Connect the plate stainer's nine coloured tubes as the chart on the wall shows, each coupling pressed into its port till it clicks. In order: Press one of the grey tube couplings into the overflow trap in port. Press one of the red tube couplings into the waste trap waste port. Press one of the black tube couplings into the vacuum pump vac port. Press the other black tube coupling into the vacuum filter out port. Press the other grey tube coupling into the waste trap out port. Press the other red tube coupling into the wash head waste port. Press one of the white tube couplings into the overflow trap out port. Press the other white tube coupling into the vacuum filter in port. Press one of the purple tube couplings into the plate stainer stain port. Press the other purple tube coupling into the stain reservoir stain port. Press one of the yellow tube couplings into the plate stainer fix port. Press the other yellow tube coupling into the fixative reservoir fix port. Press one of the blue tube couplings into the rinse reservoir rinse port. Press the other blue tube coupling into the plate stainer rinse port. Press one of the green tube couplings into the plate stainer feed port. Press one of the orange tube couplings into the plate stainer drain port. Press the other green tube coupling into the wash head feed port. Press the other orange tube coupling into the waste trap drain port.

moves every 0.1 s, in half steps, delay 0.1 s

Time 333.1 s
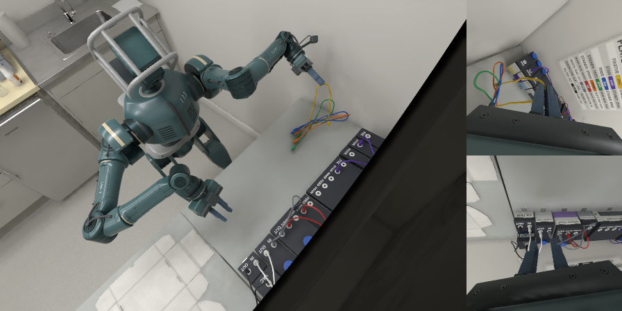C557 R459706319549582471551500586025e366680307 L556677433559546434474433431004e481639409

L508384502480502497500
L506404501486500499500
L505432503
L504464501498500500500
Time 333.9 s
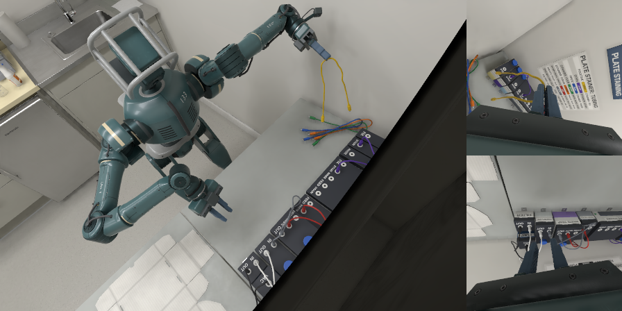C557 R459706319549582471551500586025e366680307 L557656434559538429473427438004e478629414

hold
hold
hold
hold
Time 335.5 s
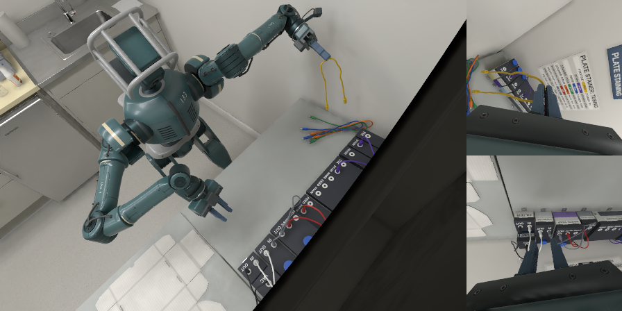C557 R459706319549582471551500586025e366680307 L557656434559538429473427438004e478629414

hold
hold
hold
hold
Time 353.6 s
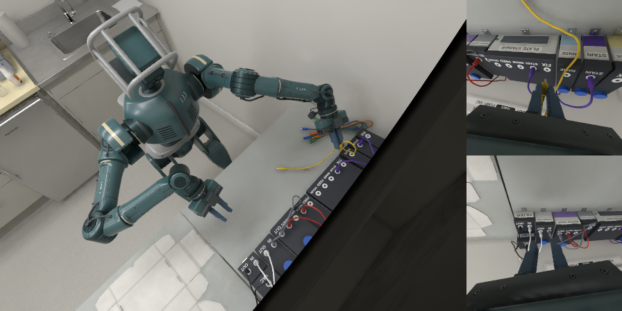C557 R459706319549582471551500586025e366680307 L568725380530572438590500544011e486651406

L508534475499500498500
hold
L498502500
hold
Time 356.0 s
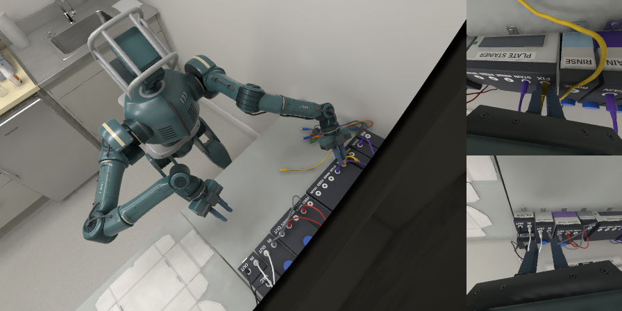C557 R460706319549582471551500586025e366680307 L570737376531571437590499544011e488660404

hold
L500496498498500500510
L500498500500500500508
hold
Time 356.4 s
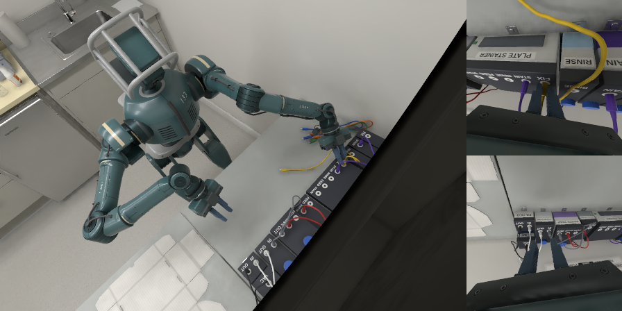C557 R459706319549582471551500586025e366680307 L570736375531571437590499544016e488660404

L497496505
L490476514500502500500
L478454521503508497500
L460446529517526492500
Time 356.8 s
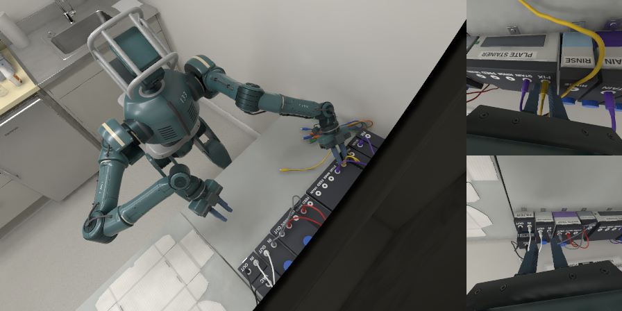C557 R460706319549582471551500586025e366680307 L569733377531571437590499543019e486656403

L442454533532546487506
L434470531538558487500
L434486525536564488500
L438498517533566490500
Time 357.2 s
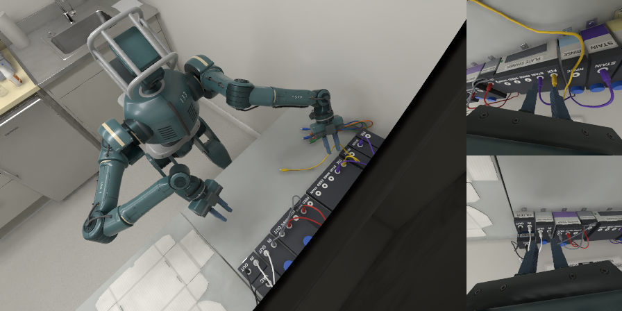C557 R459706319549582471551500586025e366680307 L557724383518582445598485510025e478651400

L439506514531568491500
L437512511528568495500
L440518510525568498500e484506490
L440522508520570501500
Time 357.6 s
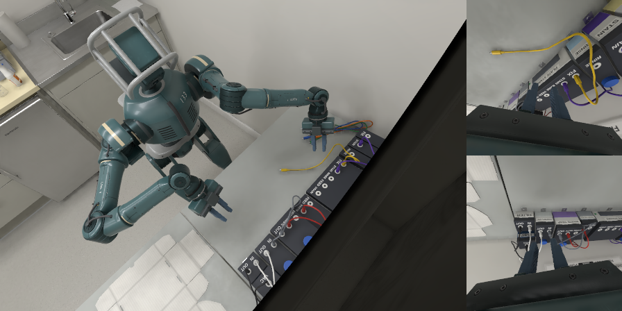C557 R459706319549582471551500586025e366680307 L544726386499592460590483459025e474652397

L441526506518570502500
L443532506515572506500
L443536504512572509500e497512495
L443542504509572513500e501514496
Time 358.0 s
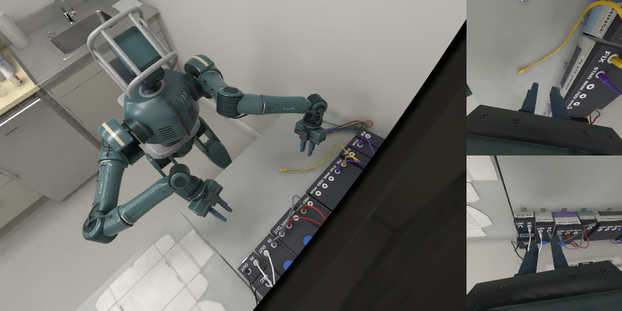C557 R459706319549582471551500586025e366680307 L532732388480595477557492419025e472655396

L444546502507570514500e503516497
L444560502504570517500e505528495
L450570502501566519500
L462570503500548515500
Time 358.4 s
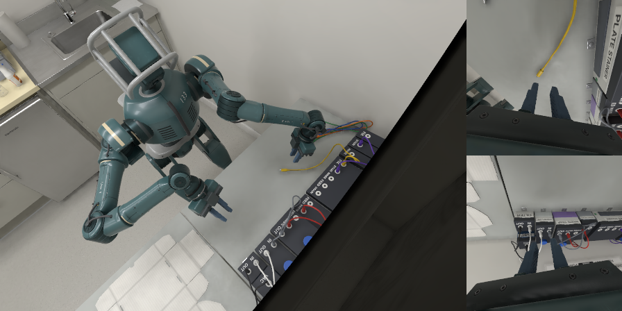C557 R459706319549582471551500586025e366680307 L520743388463593496510500401025e473661395

L475562502500528508500
L487538501499512504500
hold
hold
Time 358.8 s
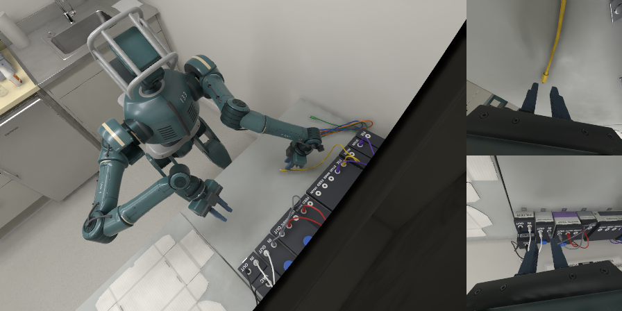C557 R459706319549582471551500586025e366680307 L516753388458591504491500400025e474667394

hold
hold
L489524501502500500500
L481546503501502502500
L483552504
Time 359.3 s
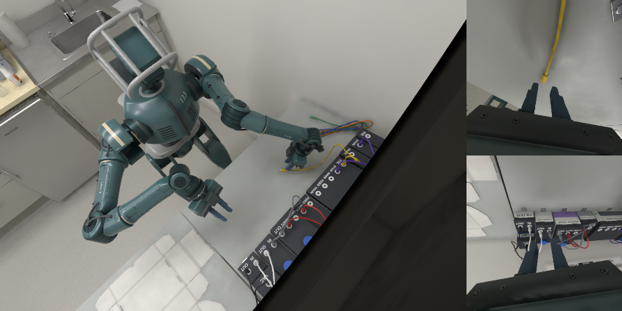C557 R459706319549582471551500586025e366680307 L514756388457590504491500400025e474669393

L491542502
L498528501
L500516500
hold
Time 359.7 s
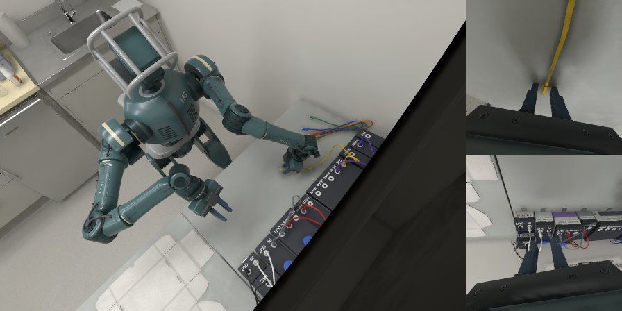C557 R459706319549582471551500586025e366680307 L513764389457590504491500400024e475673394

hold
L500504500500500500475
hold
hold
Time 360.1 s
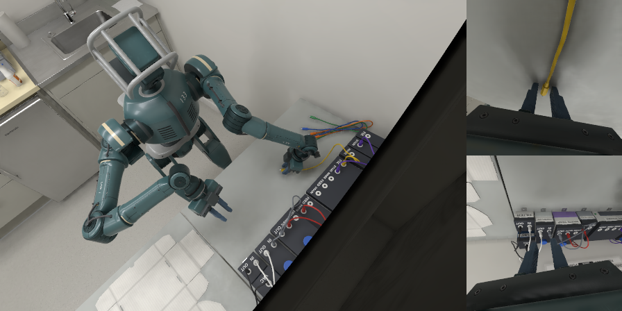C557 R459706319549582471551500586025e366680307 L513764388457590504491500400018e475673393

hold
hold
hold
hold
hold
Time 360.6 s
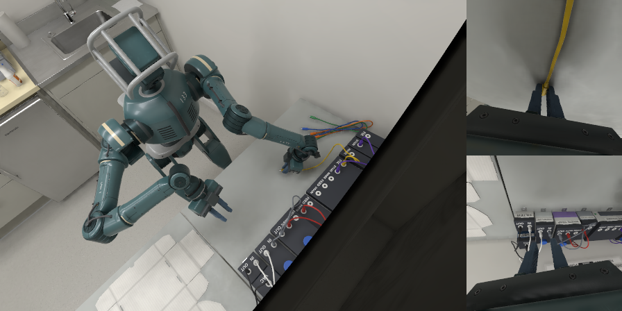C557 R459706319549582471551500586025e366680307 L513764388457590504491500400010e475673394

L511482513
L526458527499500498500
L544424538493500494500
L553404544490502491500
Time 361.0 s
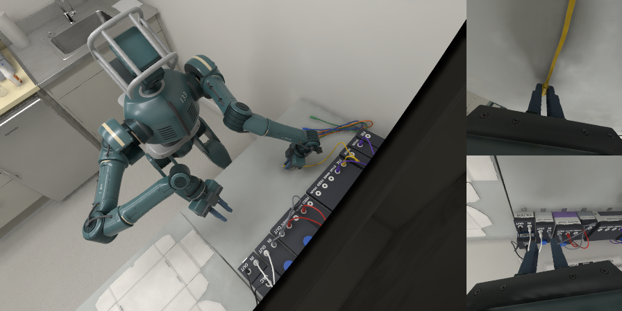C557 R459706319549582471551500586025e366680307 L518756393458591502491498400010e476668395

L559392544486502488500
L562392540483502485500
L563390535480504483500e515424533
L564388531478504480500
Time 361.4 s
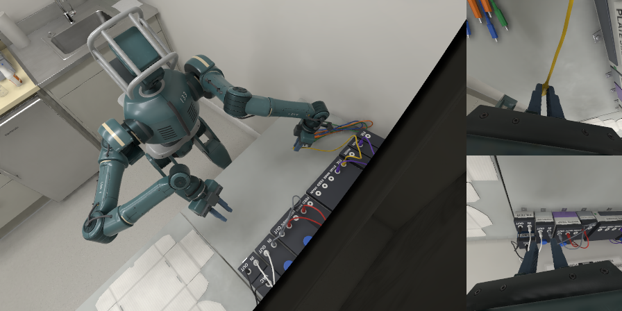C557 R459706319549582471551500586025e366680307 L530733402468594492488487402010e479653400

L566388525475504475500
L569388519474504471500
L571388514473504466500
L572386508470504464500
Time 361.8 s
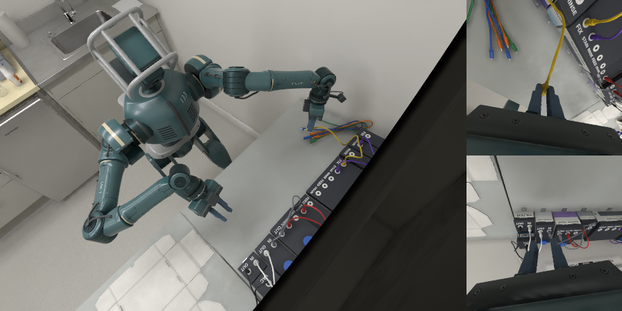C557 R459706319549582471551500586025e366680307 L544709406487596475481473406010e480639408

L576384503469504457500
L580384495469506451500
L582384487470506445500e486450538
L585386482471504441500
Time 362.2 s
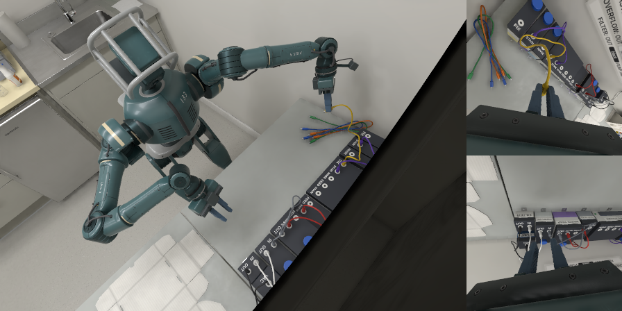C557 R459706319549582471551500586025e366680307 L561685406517587455466462414010e478628416

L586390476475502436500
L586400470478500433500
L586412462483498430500
L585426455487498429500
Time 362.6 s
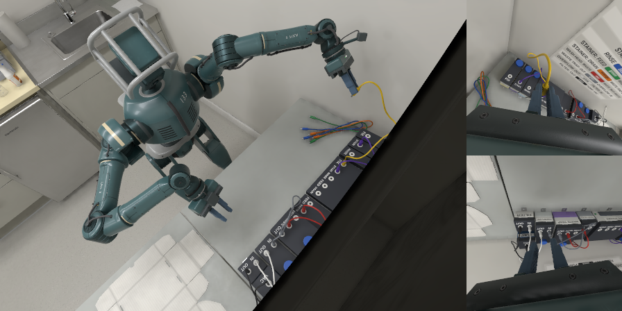C557 R459706319549582471551500586025e366680307 L579664400553562442448470420010e476624419

L584450451494500435500
L580482454500500444500
L573538463505504464500e549544492
L562588474510508484500e562554499
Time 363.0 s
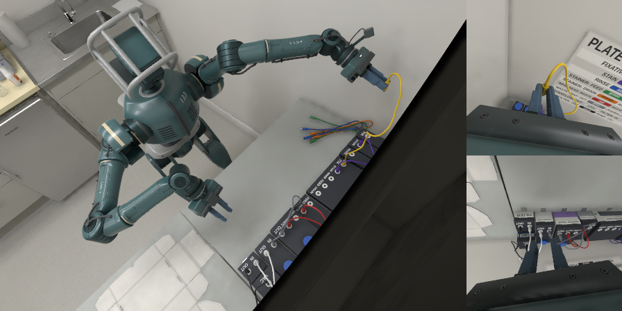C557 R459706319549582471551500586025e366680307 L595659391572537441440491421010e481630417

L545620495511508497500
L522634510510508500500
L506634524508506500500
L500632531506506500500e535550499
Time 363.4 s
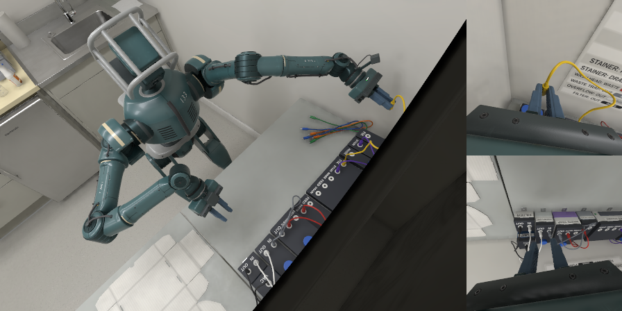C557 R459706319549582471551500586025e366680307 L601685393569540440435498424010e492642416

L497630538504504501500e536552503
L492628541504502501500e534556502
L489626543502502500500e534562504
L489620543502502500500e533562508
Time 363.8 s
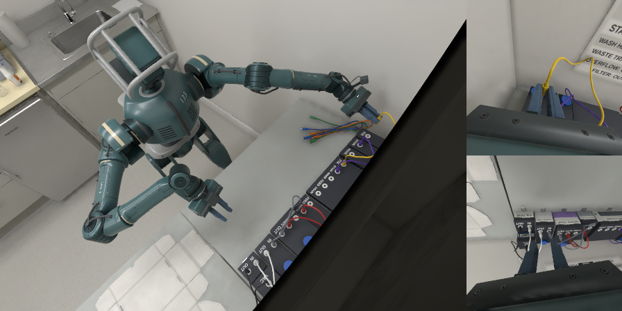C557 R459706319549582471551500586025e366680307 L600712401568542440434500425010e499653417

L491598537e527554509
L493570527e520542509
L496536516
hold
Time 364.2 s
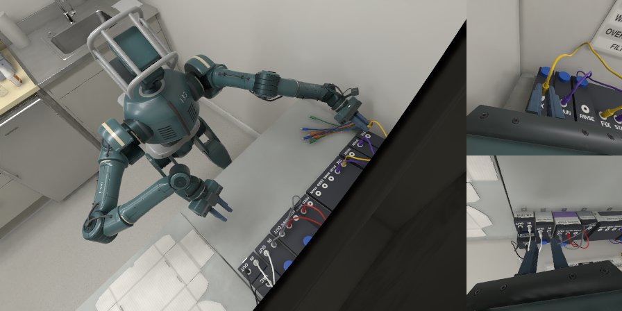C557 R459706319549582471551500586025e366680307 L599728407568542440433500425010e503662418

hold
hold
hold
hold
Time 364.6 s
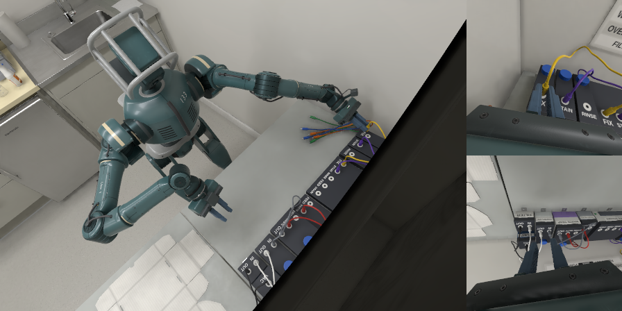C557 R459706319549582471551500586025e366680307 L599728407567542440433500425010e503662418

hold
L506508491
L513514483499500498500
L512518484
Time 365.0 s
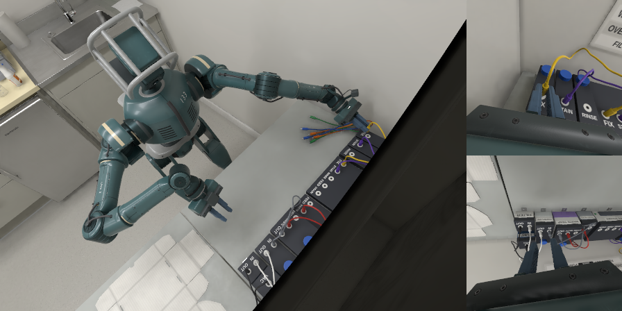C557 R459706319549582471551500586025e366680307 L600729405568542439433500426010e504664418

L508516494
L502514499
L500514500
L498520501501500502500
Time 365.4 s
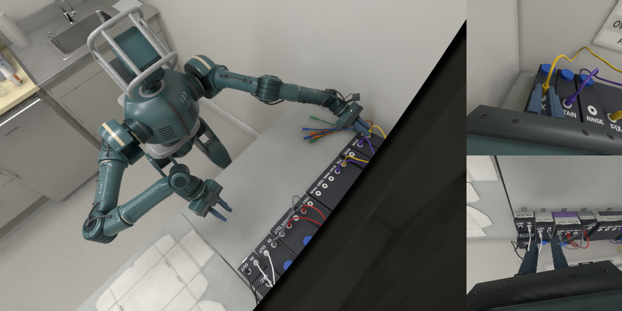C557 R459706319549582471551500586025e366680307 L601732404568541439433500425010e505667419

L497528503503500503500
L495542503507500506500
L495552505508500508500
L492562506509500513500
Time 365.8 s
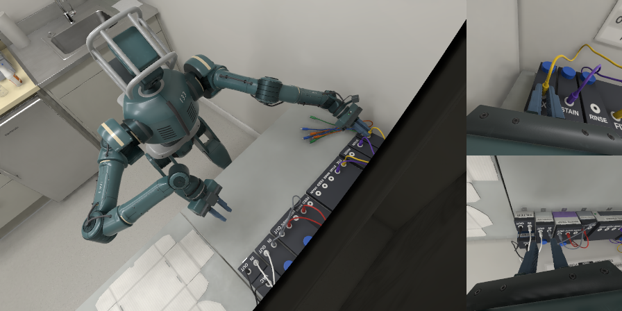C557 R459706319550582471551500586025e366680307 L601734404568541440433501425011e505670419

L492566508509500513500e505520505
L492568508
L492562506
L495542505508500510500
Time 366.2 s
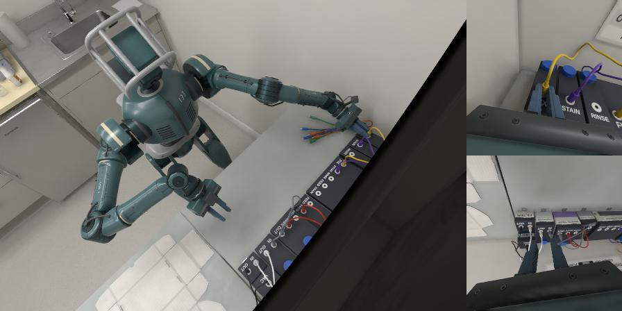C557 R458706319550582471551500586025e366680307 L601735404568540439433500425010e506670420

L498518501505500505500
L500504498501500502500
L501496496500500500500
L503494497
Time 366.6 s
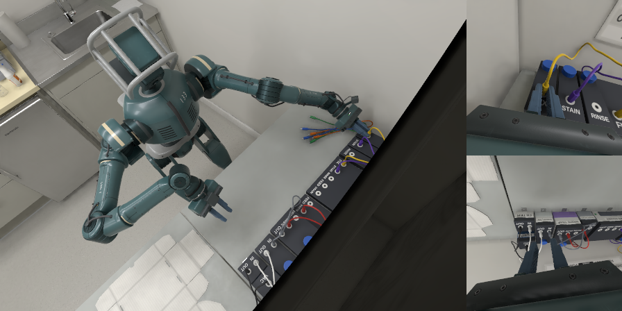C557 R459706319549582471551500586025e366680307 L601735404568541439433500425010e505669419

hold
hold
hold
L500496498500500500510
L500498500500500500508
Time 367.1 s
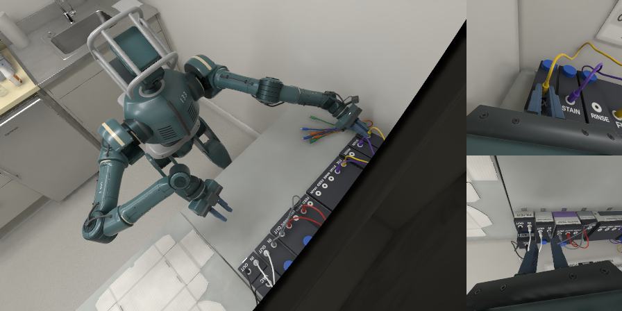C557 R459706319549582471551500586025e366680307 L601734404568541439433500425013e505669419

L498500501
R498500500 L495498505
R491494496499498498500 L487482511
R479486493499496496500 L475462518e489458495
